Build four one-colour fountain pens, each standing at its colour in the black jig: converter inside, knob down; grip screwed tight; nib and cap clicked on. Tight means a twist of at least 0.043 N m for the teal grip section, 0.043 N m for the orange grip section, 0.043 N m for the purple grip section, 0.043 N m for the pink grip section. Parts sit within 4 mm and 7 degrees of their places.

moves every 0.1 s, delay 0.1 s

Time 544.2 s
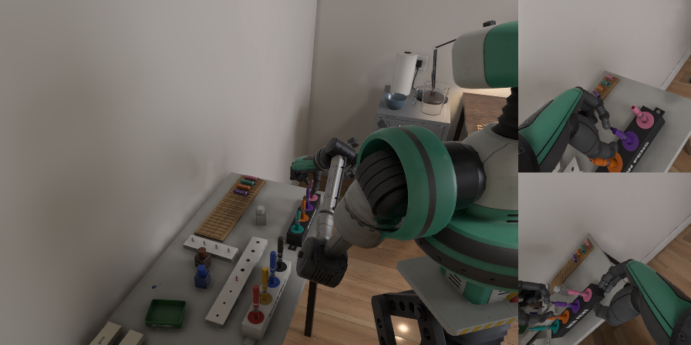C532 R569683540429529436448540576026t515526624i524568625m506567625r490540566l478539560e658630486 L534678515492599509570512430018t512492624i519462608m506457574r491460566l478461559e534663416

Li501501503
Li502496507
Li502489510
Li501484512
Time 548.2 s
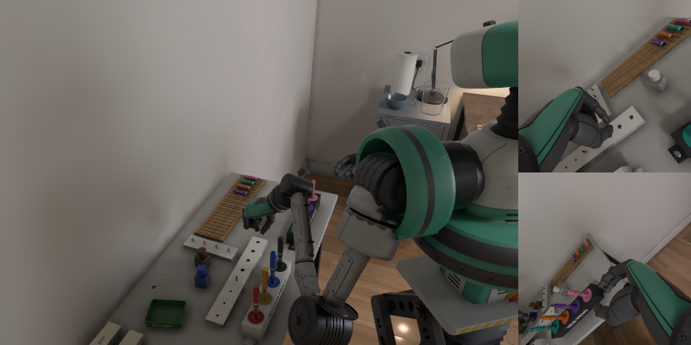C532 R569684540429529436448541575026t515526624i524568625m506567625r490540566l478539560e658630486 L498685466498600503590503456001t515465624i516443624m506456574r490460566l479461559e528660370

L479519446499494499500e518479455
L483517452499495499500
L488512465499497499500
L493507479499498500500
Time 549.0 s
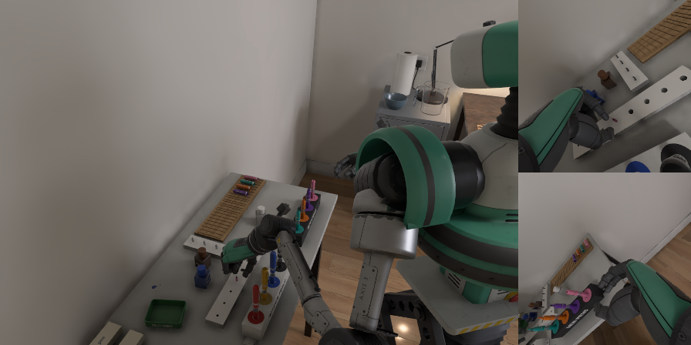C532 R569684540429529436448541575026t515526624i524568625m506567625r490540566l478539560e658630486 L486695438500600500593500464005t515468624i516439625m506456575r490460566l479461560e538650348

L495505502
L493509503
L493512504
L495513503
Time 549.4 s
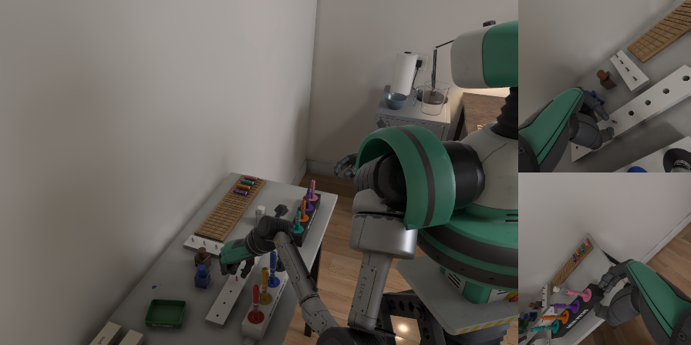C532 R569684540429529436448541575026t515526624i524568625m506567625r490540566l478539560e658630486 L485697439500600500593500464005t515468624i516439625m506456575r490460566l479461560e537650349

L497512501
L499508500
L500505500
hold
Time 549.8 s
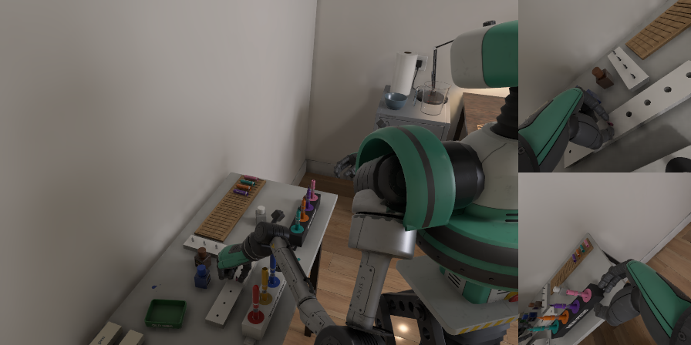C532 R569684540429529436448541575026t515526624i524568625m506567625r490540566l478539560e658630486 L483702440500600500593500464005t515468624i516439625m506456575r490460566l479461560e537651350

hold
Lt500498500i500502500
L501500501t500496500i500504500
Lt500496500
L501500501500500499500t500496500i500505500
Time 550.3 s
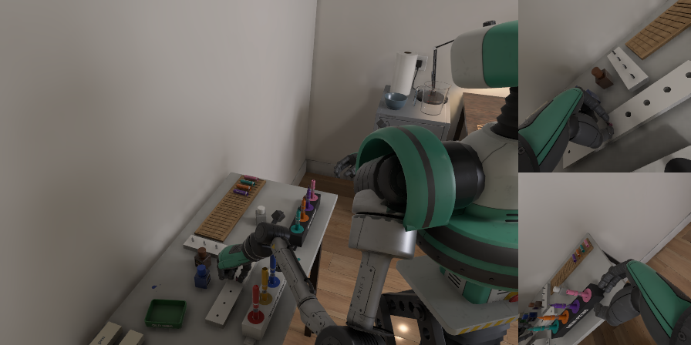C532 R569684540429529436448541575026t515526624i524568625m506567625r490540566l478539560e658630486 L483702440499600500593501464002t515465624i516441625m506456575r490460566l479461560e537652350

Lt500496500i500505500
Lt500496500i501505500
Lt500496500i501506499
Lt501497499i501504498m500500499r500500499l500500499
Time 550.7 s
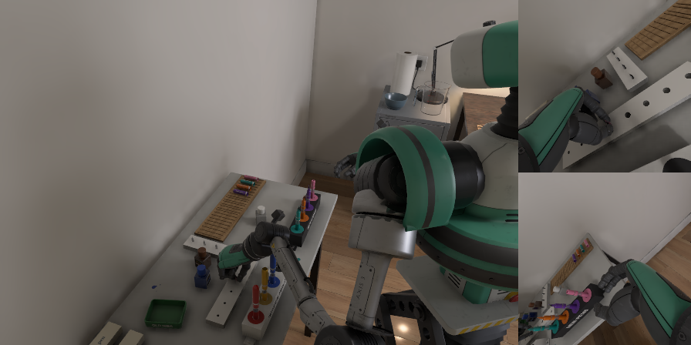C532 R569684540429529436448541575026t515526624i524568625m506567625r490540566l478539560e658630486 L484702441500600500593500464000t515462625i516445626m506456575r490460566l479461560e537652351

Lm500500497r500500497l500500498
Ll500500497
L500499500i500503499m500500497r500500497
L500498500
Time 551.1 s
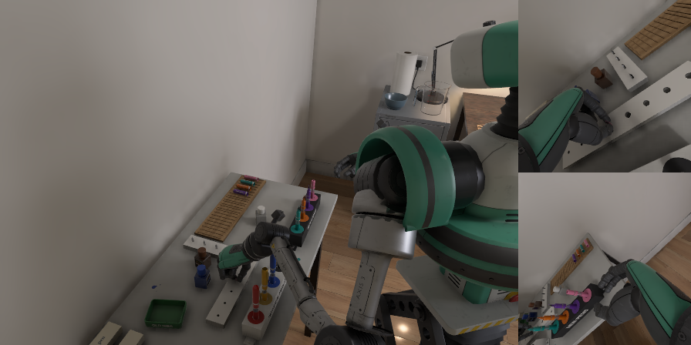C532 R569684540429529436448541575026t515526624i524568625m506567625r490540566l478539560e658630486 L484702441500600500593500464000t515462624i517446625m507456572r490460564l479460557e537652351

L500496500
L500496500
L500497500
Lt500497499m500500499r500499499l500500499
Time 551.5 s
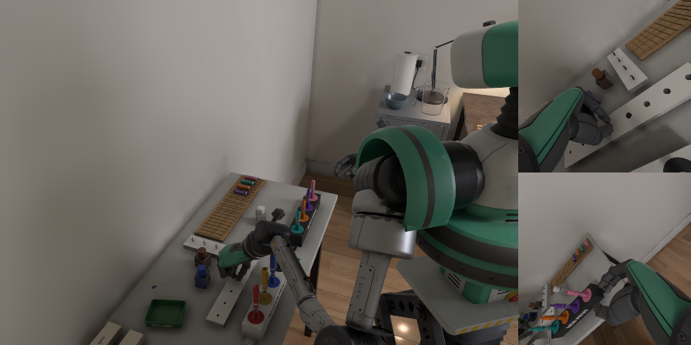C532 R569684540429529436448541575026t515526624i524568625m506567625r490540566l478539560e658630486 L484701441500600500593500464000t515462624i516445625m507456571r490460562l478460557e536652351

hold
hold
L500501500
L500503500
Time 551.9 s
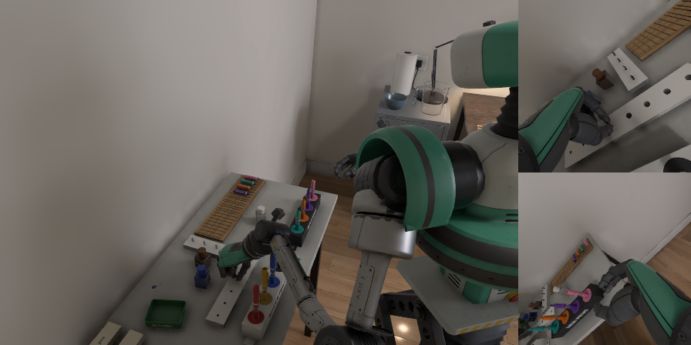C532 R569684540429529436448541575026t515526624i524568625m506567625r490540566l478539560e658630486 L483701441500600500593500464000t515462624i516445625m507456570r490459562l478460556e536652351

L500503500
L500503500
hold
hold
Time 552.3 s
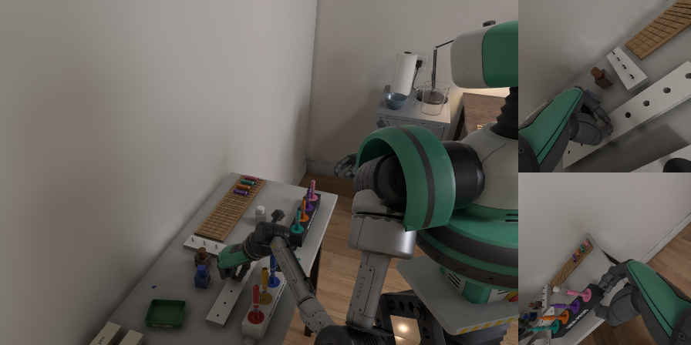C532 R569684540429529436448541575026t515526624i524568625m506567625r490540566l478539560e658630486 L483702441500600500593500464000t515462624i516446625m507456570r490459562l478460556e537652351

hold
Lt500498500i500501500
Lt500501500i500501500
Li500499500
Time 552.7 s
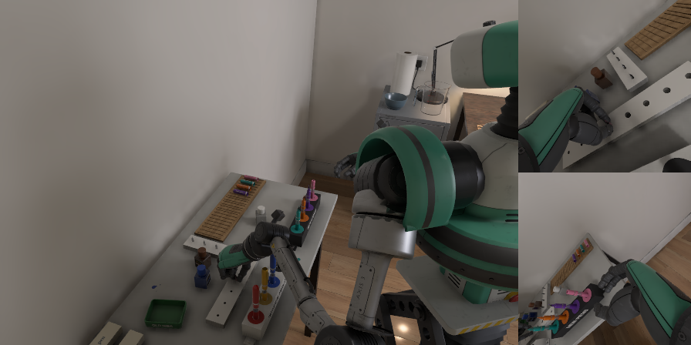C532 R569684540429529436448541575026t515526624i524568625m506567625r490540566l478539560e658630486 L483702441500600500593500464000t515462624i516445626m507456570r490459562l478460556e537652351

Lt500502500i500498500
Lt500502500i499497500
Lt500503500i499496500
Lt500503500i499495500
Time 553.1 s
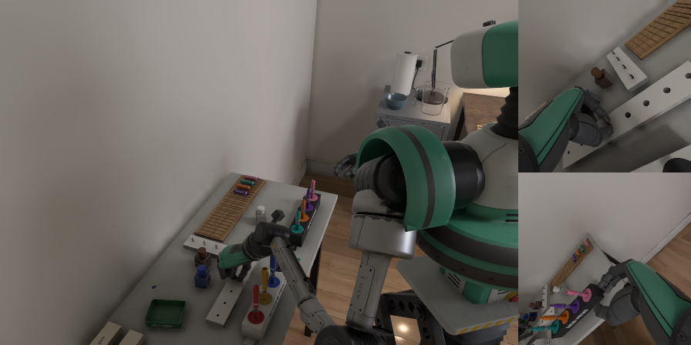C532 R569684540429529436448541575026t515526624i524568625m506567625r490540566l478539560e658630486 L483702441500600500593500464000t515465624i516444625m507456570r490459562l478460556e537652351

Li499495500
Li499496500
hold
Li500498500
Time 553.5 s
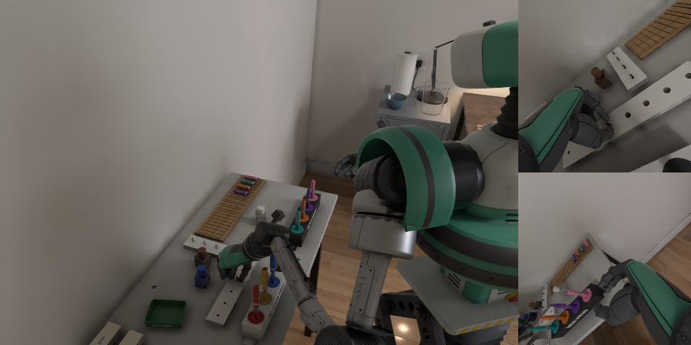C532 R569684540429529436448541575026t515526624i524568625m506567625r490540566l478539560e658630486 L483702441500600500593500464004t515467624i515439625m507456570r490459562l478460556e537652351

hold
Li500500501
Li500501500
L501501500i500502500
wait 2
L500502500
hold
Li500501500
hold
L501501500t500495500i500505500m500500505r500501505l501501504
hold
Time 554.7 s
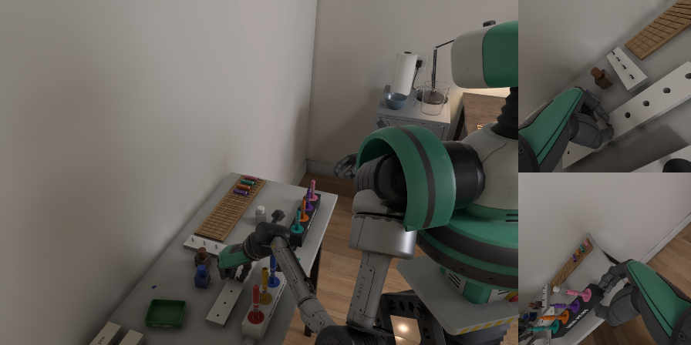C532 R569684540429529436448541575026t515526624i524568625m506567625r490540566l478539560e658630486 L483702441500600500593500464004t515467624i516440625m507456570r490459562l478460556e537652351

L502501499t501495500i501506500
Lt500495500i501507500
Lt500495500i501507499
Lt500499499i500504499
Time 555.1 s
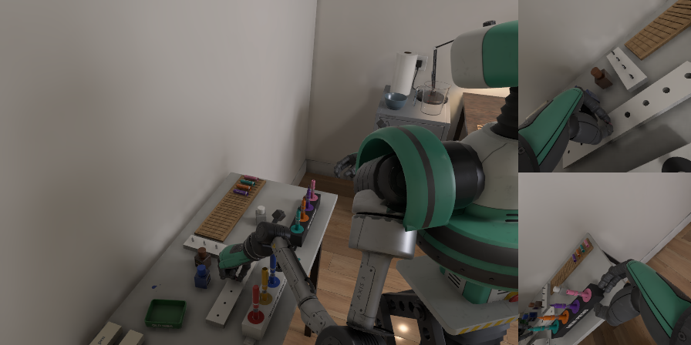C532 R569684540429529436448541575026t515526624i524568625m506567625r490540566l478539560e658630486 L484702441500600500593500464000t515462625i516444627m507456575r490460566l479461560e537652351

Lt501497498i501505498m500500498r500499498l500499499
Lt501496498m500500497r500500497l500499498
Lt501494499i501506499m500500497l500500498
Lm500500497r500500497l500500498
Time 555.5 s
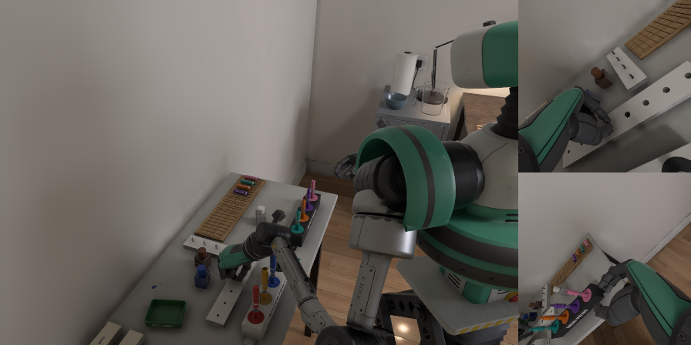C532 R569684540429529436448541575026t515526624i524568625m506567625r490540566l478539560e658630486 L484702441500600500593500464000t515462624i516445626m507456572r490460564l479461558e537652351

hold
hold
L500500500e497498499
L500499500
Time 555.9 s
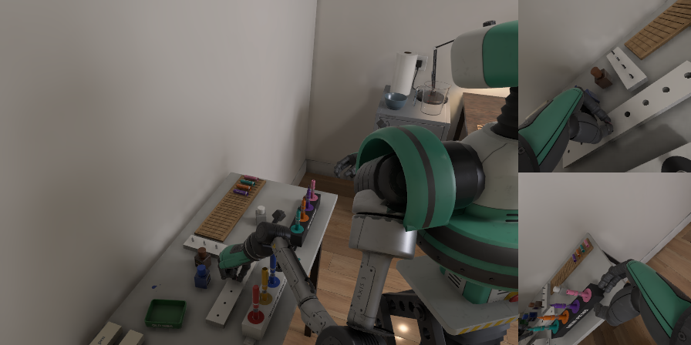C532 R569684540429529436448541575026t515526624i524568625m506567625r490540566l478539560e658630486 L484702441500600500593500464000t515462625i516446626m507456570r490460562l478461557e537652351

L500497500
L500496500
L500496500
hold
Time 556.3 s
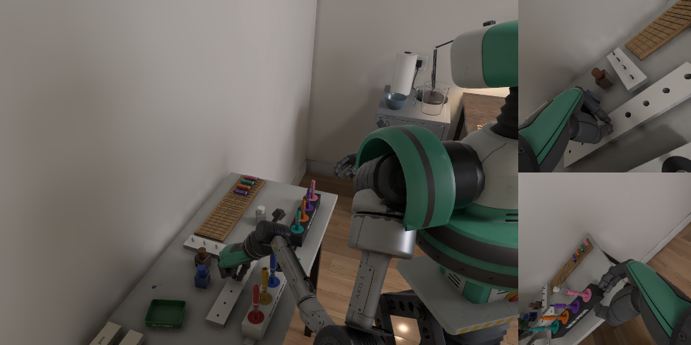C532 R569684540429529436448541575026t515526624i524568625m506567625r490540566l478539560e658630486 L484701441500600500593500464000t515462625i516446626m507456570r490460562l478461557e536651350

hold
hold
L500501500
L500503500
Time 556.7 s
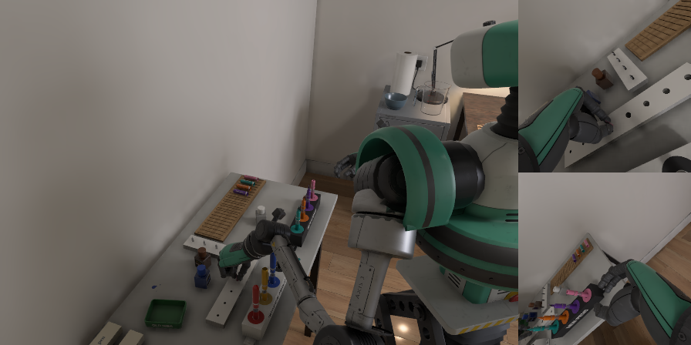C532 R569684540429529436448541575026t515526624i524568625m506567625r490540566l478539560e658630486 L484700441500600500593500464000t515462625i516446626m507456570r490460562l478461557e536651350

L500503500
L500503500
hold
hold
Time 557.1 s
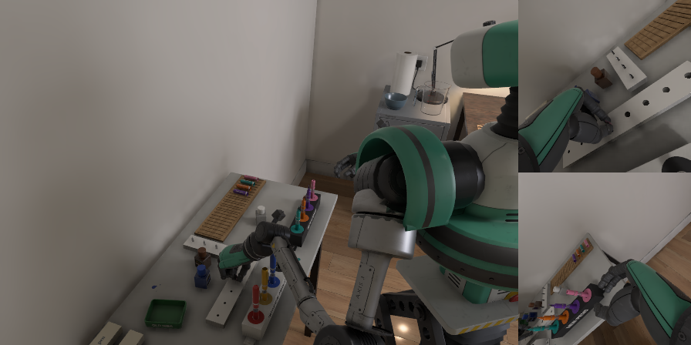C532 R569684540429529436448541575026t515526624i524568625m506567625r490540566l478539560e658630486 L484702441500600500593500464000t515462625i516446626m507456570r490460562l478461557e536651350

hold
Lt500497499i500503499
Lt500501500i500501500
Li500499500
Lt500501500i500498500
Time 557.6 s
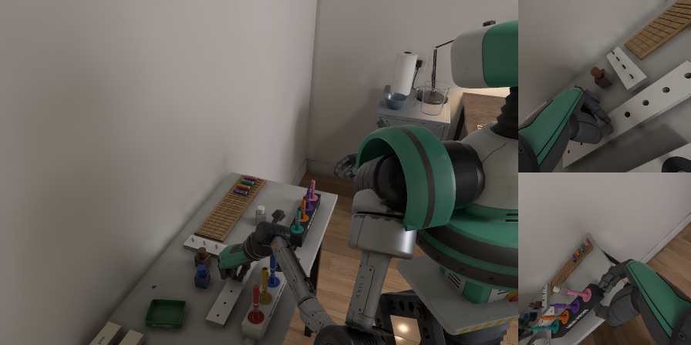C532 R569684540429529436448541575026t515526624i524568625m506567625r490540566l478539560e658630486 L484702441500600500593500464000t515462625i516446626m507456570r490460562l478461557e536651350

Lt500502500i500497500
Lt500503500i499496500
Lt500506500i499492500m500500502r500500502l500500501
Lt500504499i499492499m500500503l500500502
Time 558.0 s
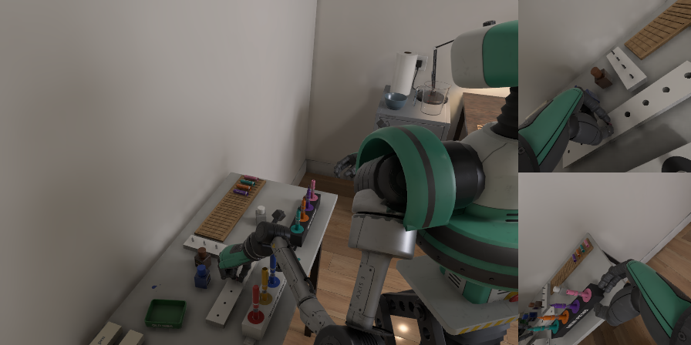C532 R569684540429529436448541575026t515526624i524568625m506567625r490540566l478539560e658630486 L484702441500600500593500464000t515465625i516444626m507456570r490460562l478461557e536651350

Lt500503499i499493499r500500502
Lm500500502r500500502
Lt501499500i500499500r500500502l501500501
Lt500496500i500501500r500500501
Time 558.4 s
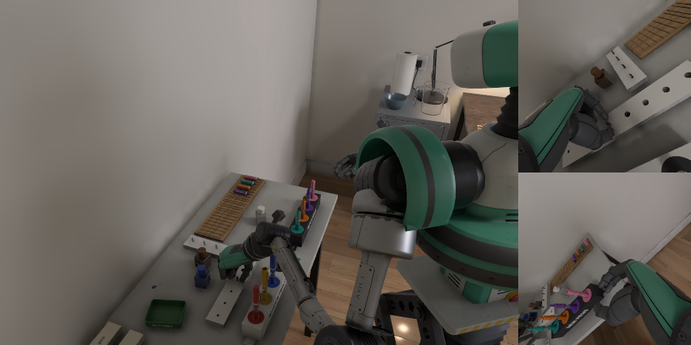C532 R569684540429529436448541575026t515526624i524568625m506567625r490540566l478539560e658630486 L484702441500600500593500464007t515469624i515437625m507456573r490460565l478461559e536651350

Li500502500m500500498r500500499l501500499
Lt500497499m500500497r500500497l500500498
L501500501i500502500m500500497l500500498
Lt500498500m500500498r500499498l500499498
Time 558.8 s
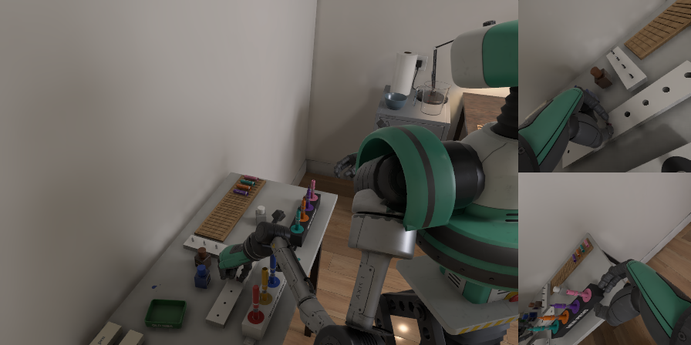C532 R569684540429529436448541575026t515526624i524568625m506567625r490540566l478539560e658630486 L484702441500600500593500464003t515465624i515438625m507456571r490460564l479461558e536651351

Lt500499500r500499498
Li500501500
Lt500499500i500502500m500500499
hold
